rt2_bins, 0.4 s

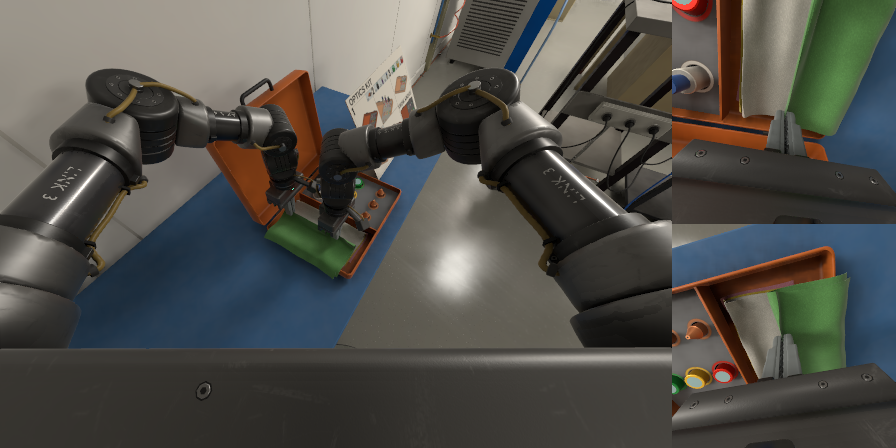R 487 -1 70, -4 2 -100, -85 52 4, 2. L 572 139 68, -4 2 -100, -85 52 4, 2. Base. Head 0 57. Camera 120 0 693, 54 0 -84, 0 -100 0

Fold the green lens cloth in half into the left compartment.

0 146 116 121 132 135 128 251 147 117 122 132 134 128 247 128 128 128 128 128
